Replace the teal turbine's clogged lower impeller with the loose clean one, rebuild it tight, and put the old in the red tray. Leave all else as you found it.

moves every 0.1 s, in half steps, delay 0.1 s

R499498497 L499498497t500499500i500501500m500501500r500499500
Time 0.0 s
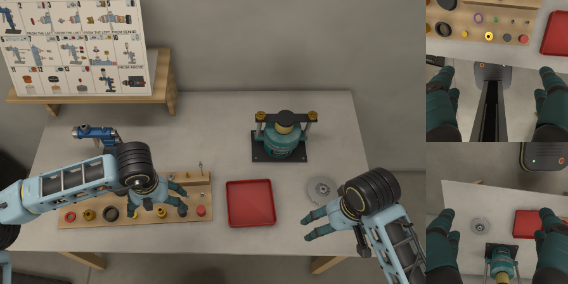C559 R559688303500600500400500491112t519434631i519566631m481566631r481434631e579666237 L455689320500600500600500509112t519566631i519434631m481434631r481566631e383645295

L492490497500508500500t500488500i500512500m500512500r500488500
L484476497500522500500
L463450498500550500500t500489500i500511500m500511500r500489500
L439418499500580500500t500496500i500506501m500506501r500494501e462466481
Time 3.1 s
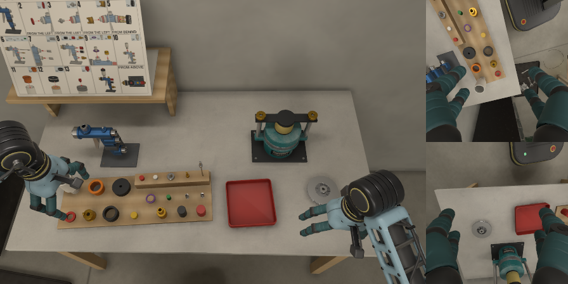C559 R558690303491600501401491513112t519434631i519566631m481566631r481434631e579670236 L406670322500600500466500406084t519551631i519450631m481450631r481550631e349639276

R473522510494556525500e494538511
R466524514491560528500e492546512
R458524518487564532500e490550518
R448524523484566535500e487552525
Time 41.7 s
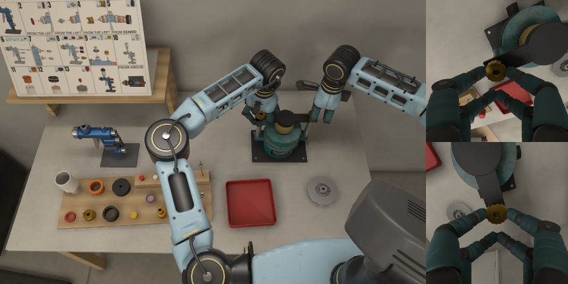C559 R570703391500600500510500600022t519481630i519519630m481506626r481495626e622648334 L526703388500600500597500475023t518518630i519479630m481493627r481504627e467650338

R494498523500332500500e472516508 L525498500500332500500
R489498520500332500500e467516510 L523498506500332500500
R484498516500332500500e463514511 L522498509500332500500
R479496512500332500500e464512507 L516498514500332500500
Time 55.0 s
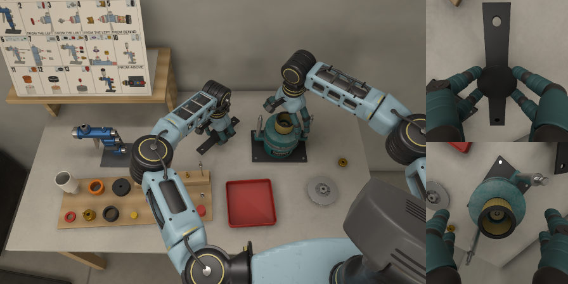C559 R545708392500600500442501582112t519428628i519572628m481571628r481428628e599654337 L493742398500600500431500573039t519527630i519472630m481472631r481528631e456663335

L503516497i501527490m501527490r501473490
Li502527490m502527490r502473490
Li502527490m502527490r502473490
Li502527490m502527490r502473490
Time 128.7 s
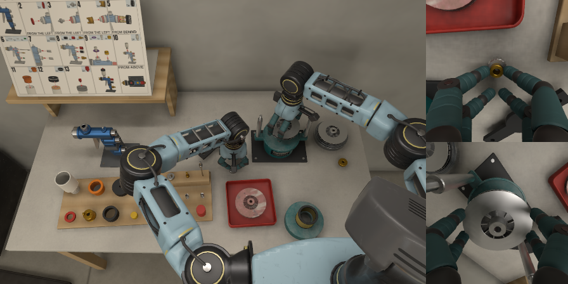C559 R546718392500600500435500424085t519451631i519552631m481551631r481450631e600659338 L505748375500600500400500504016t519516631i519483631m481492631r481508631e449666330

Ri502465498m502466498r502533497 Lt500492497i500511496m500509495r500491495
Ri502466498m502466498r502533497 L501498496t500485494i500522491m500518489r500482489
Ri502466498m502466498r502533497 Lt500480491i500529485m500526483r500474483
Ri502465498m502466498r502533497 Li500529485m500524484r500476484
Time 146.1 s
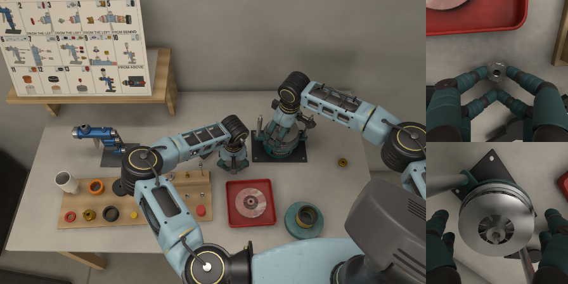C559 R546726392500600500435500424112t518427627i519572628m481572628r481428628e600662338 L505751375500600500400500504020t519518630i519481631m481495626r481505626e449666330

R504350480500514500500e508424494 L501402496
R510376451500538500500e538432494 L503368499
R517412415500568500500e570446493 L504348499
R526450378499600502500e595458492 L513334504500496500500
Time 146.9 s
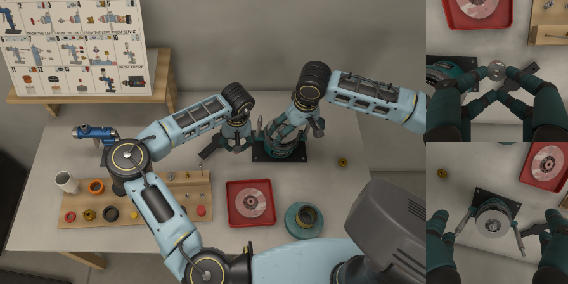C559 R549698370500600502403500477112t518427627i519572628m481572628r481428628e618645335 L508714377500600501400500500020t519518630i519481631m481495626r481505626e448652329

R539628319496644501500e561522488 L636410572498446499500
R536640320495642503500e540530494 L645454577500444500500
R534632328497634503500e523536499 L642494574502446501500
R526602357497612503500e512532502 L618538562502458501500
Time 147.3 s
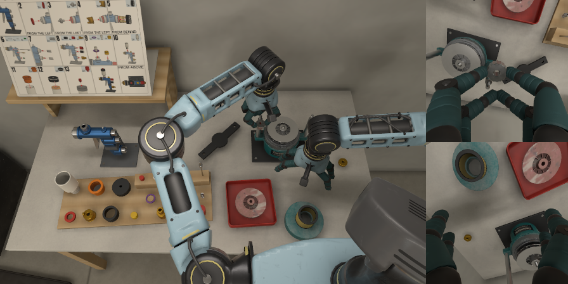C559 R554714344501600502414500550112t518427627i519572628m481572628r481428628e628646333 L526697387500600499403500476020t518518630i519481631m481495627r481505627e468645338

R519572391497584503500 L590570547503468499500
R511542434496552501500 L554588528
L527586515504490499500
R501508484 L509570505
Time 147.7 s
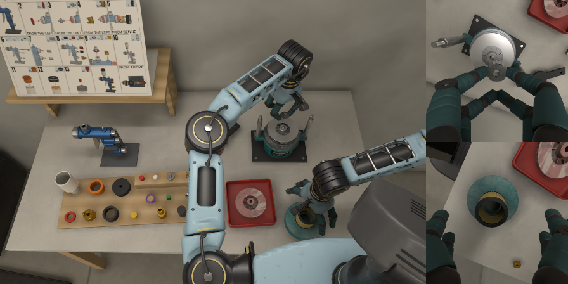C559 R557728324500600501451499587112t518427627i519572628m481572628r481428628e629651333 L543706396500600499410499456020t518518630i519481631m481495627r481505627e489652342

L500550500
R499500496500500500500 L501528498
hold
hold
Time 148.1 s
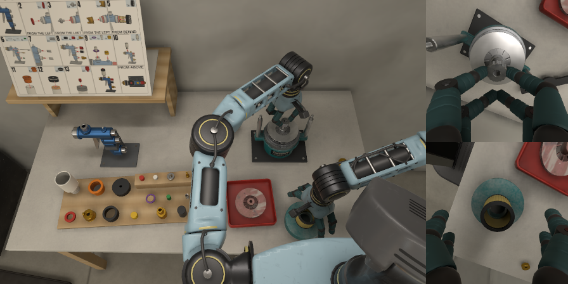C559 R557729323500600500454500589112t518427627i519572628m481572628r481428628e629651333 L544714396500600500410500456020t518518630i519481631m481495627r481505627e490654342

L499500497
hold
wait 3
R498500499 L497498497
hold
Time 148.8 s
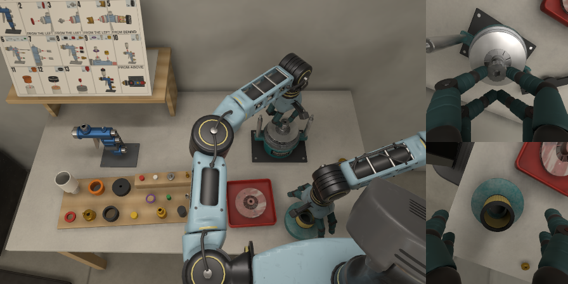C559 R557729323500600500453500589112t518427627i519572628m481572628r481428628e629651333 L544715396500600500410500456020t518518630i519481631m481495627r481505627e490654342

hold
hold
R499500497
Lt501482493i499531484
L499500497
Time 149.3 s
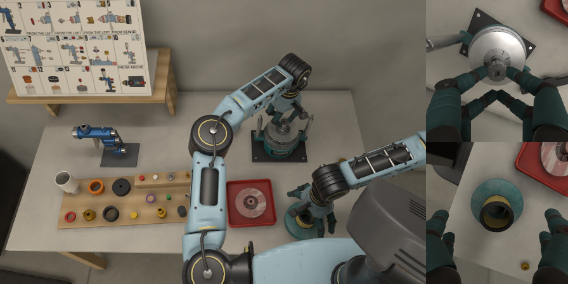C559 R557729324500600500453500588112t518427627i519572628m481572628r481428628e629651333 L544715396500600500410500456020t518518630i519481631m481495627r481505627e489654342

hold
L499502497
L499506497
L499512497
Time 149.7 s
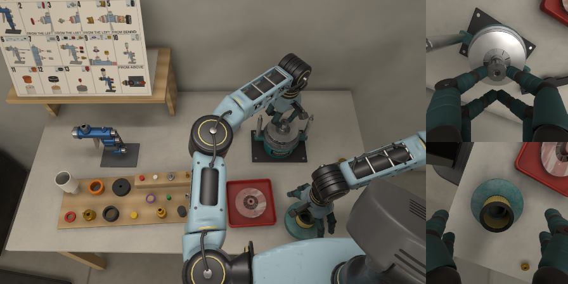C559 R557729323500600500453500588112t518427627i519572628m481572628r481428628e629651333 L544715396500600500410500456020t519518630i519481631m481495627r481505627e489655342

L499516497
L499518496
L499516496
hold
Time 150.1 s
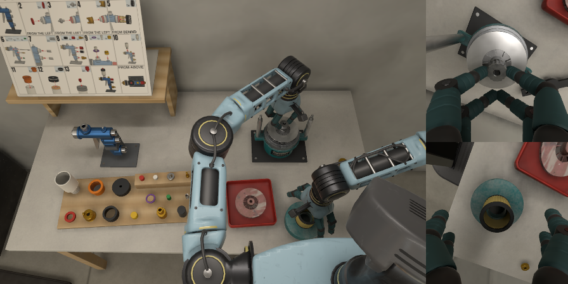C559 R557729323500600500453500588112t518427627i519572628m481572628r481428628e629651333 L544718396500600500410500456020t519518630i519481631m481495627r481505627e489655342

hold
hold
L506500500498546499500
L514500502498592499500
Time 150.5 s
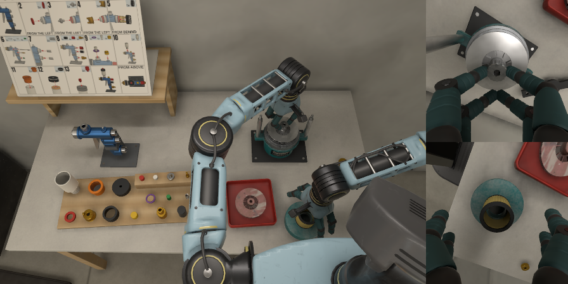C559 R557729323500600500453500588112t518427627i519572628m481572628r481428628e629651333 L544718396500600500410500456020t519518630i519481631m481495627r481505627e489656342

L520500502500632500500
L522500497500648500500
L523500493502654501500
L521500488500656500500
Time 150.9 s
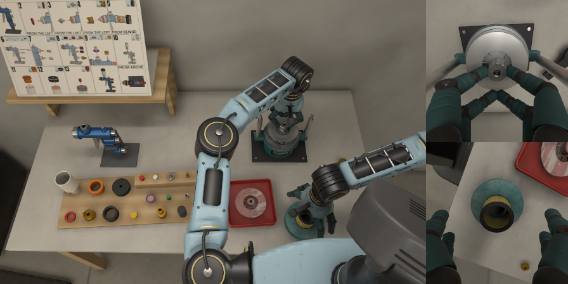C559 R557729323500600500453500588112t518427627i519572628m481572628r481428628e629651333 L547718397500600500404500529020t519518630i519482631m481495627r481505627e493657342

L520500483500656500500
L515500480500656500500
L512500477501656498500
L507500473501656498500
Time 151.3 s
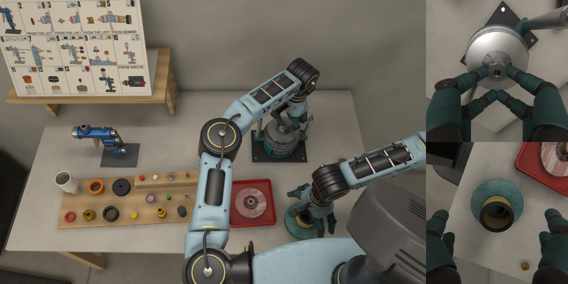C559 R557729323500600500453500588112t518427627i519572628m481572628r481428628e629651333 L550719394500600500457500590020t519518630i519482631m481495627r481505627e494658342

L503500472501656498500
L497500472500656500500
L492500474500656500500
L487500475500656500500
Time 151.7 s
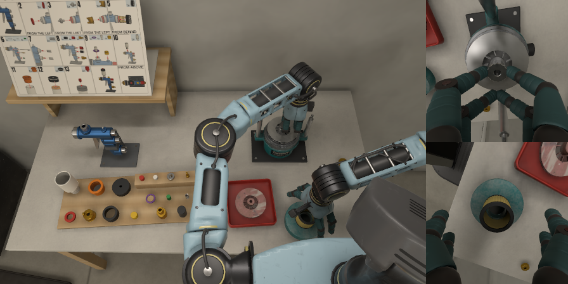C559 R557729323500600500453500588112t518427627i519572628m481572628r481428628e629651333 L550719390500600500537500593020t519518631i519482631m481495627r481505627e490658342

L482500477500656500500
L479500480500656500500
L477500486500656500500
L475500492500656500500
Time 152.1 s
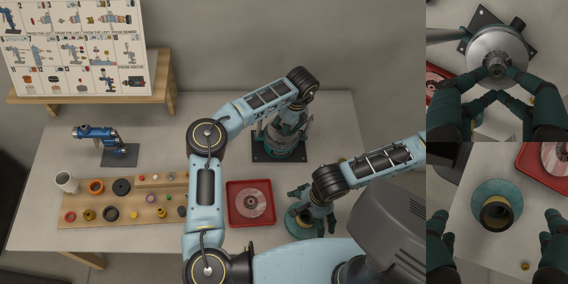C559 R557729323500600500453500589112t518427627i519572628m481572628r481428628e629651333 L547719388500600500594500535020t519518631i519482631m481495627r481505627e486658342

L474500496500656500500
L475500500500658500500
L475500506500658500500
L478500510500658500500
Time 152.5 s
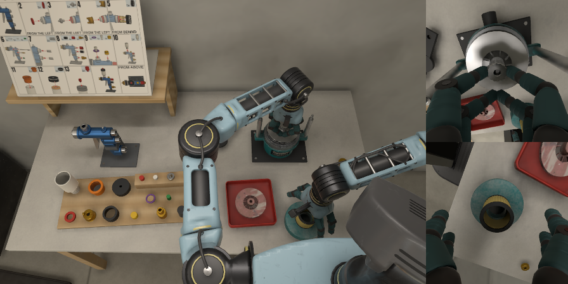C559 R557729323500600500453500588112t518427627i519572628m481572628r481428628e629651333 L544719388500600500593500464020t519518631i519482631m481495627r481505627e483659342

L480500515500656500500
L486500518500656500500
L489500520500656500500
L495500522500656500500
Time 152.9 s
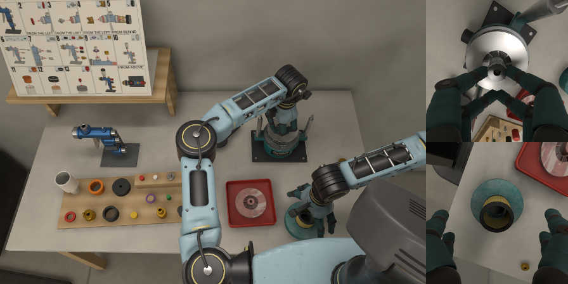C559 R557729323500600500453500588112t518427627i519572628m481572628r481428628e629651333 L541719391501600500527500404020t519518631i519482631m481495627r481505627e482660342

L499500521500656500500
L504500518502642501500t499486495i500524489m500511494r500489494
L506500506502562501500t500495498i500508497m500504498r500496498
L507500492502470501500t500501500i500499500m500499500r500501500e508494501
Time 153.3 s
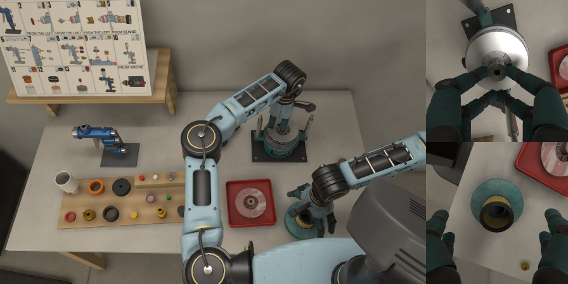C559 R557729323500600500453500588112t518427627i519572628m481572628r481428628e629651333 L542719394500600500457500410021t519519631i519481631m481494627r481506627e485660342

L510500482500394500500t500503500i500497500m500497500r500503500
L515500480500354500500t500505500i500495500m500495500r500505500
L514500484500340500500t500507500i500493500m500487502r500513502
L511498485500334500500t500504500i500496500m500486503r500514503
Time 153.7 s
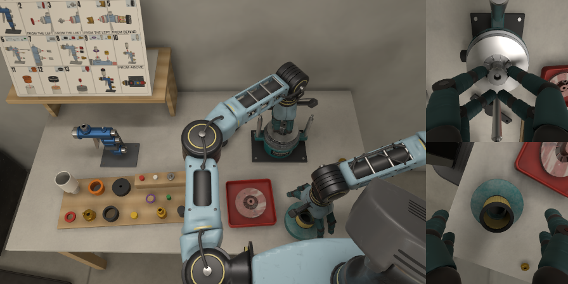C559 R557729323500600500453500588112t518427627i519572628m481572628r481428628e629651333 L543719392500600500517500401031t519524631i519477631m481489627r481511627e485659342

L508498488500332500500t500501500m500488503r500512503
L508498490500332500500m500492502r500508502
L509500490500332500500
L511500493500334500500m500497501r500503501
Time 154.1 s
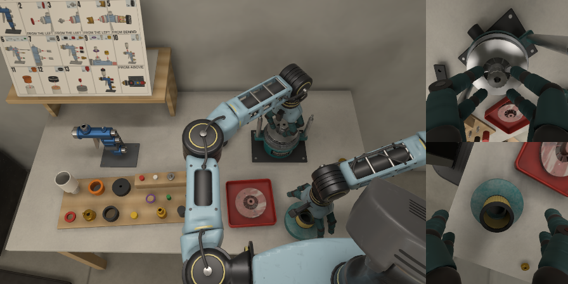C559 R557729323500600500453500589112t518427627i519572628m481572628r481428628e629651333 L545719391500600500581500442034t519525631i519475631m481477630r481523630e485659342

L510500495500334500500
L509498499500334500500t499500500
L508498501500332500500
L509498503500332500500
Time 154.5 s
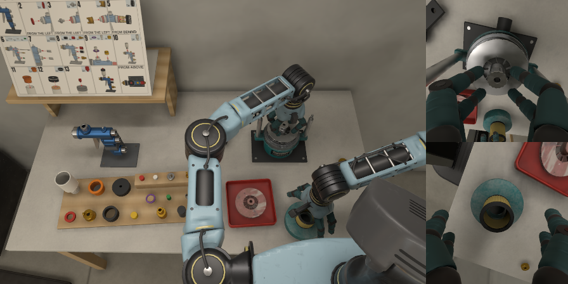C559 R557729323500600500453500588112t518427627i519572628m481572628r481428628e629651333 L546719390500600500593500536034t519525631i519475631m481475631r481525631e487659342

L507498504500332500500
L506500506500332500500
L503500509500332500500e519490500
L501500509500332500500e515490499
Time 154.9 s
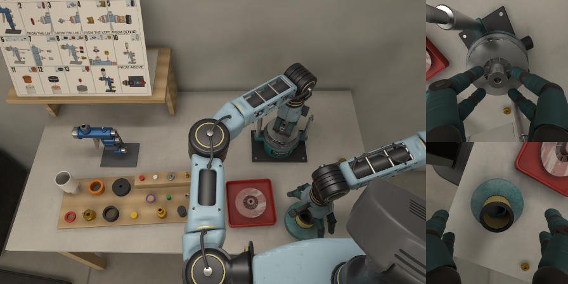C559 R557729323500600500453500588112t518427627i519572628m481572628r481428628e629651333 L547719391500600500530500595034t518525631i519475631m481475631r481525631e489658342

L499498508500334500500e515494501
L496498507500334500500
L494498506500334500500
L491498508500332500500
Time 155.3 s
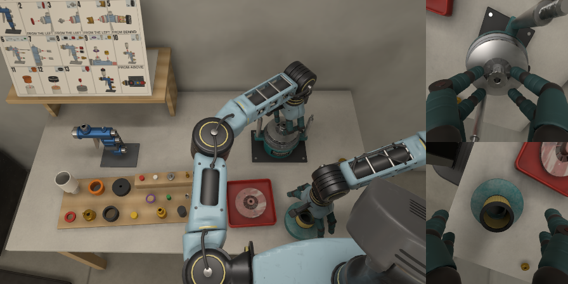C559 R557729323500600500453500588112t518427627i519572628m481572628r481428628e629651333 L547719393500600500446500584034t518525631i519475631m481475631r481525631e490657342

L491498510500332500500
L487498513500332500500
L483498513500334500500
L481498513500342500500t500495500i500506500m500506500r500495500
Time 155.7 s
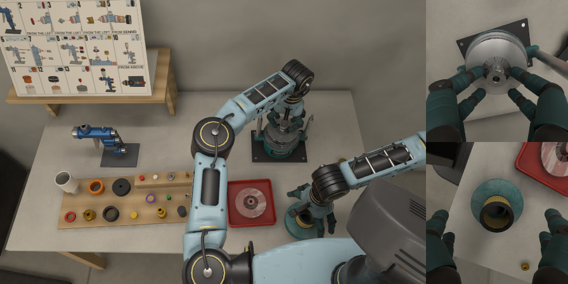C559 R557729323500600500453500588112t518427627i519572628m481572628r481428628e629651333 L546719395500600500401500511034t518525631i519475631m481475631r481525631e490657342

L483498507500382500500t500497500i500503500m500502500r500498500
L489500503500430500500t500493498i500512497m500512497r500488497
Lt500496500i500505500m500505500r500495500
Li500500501
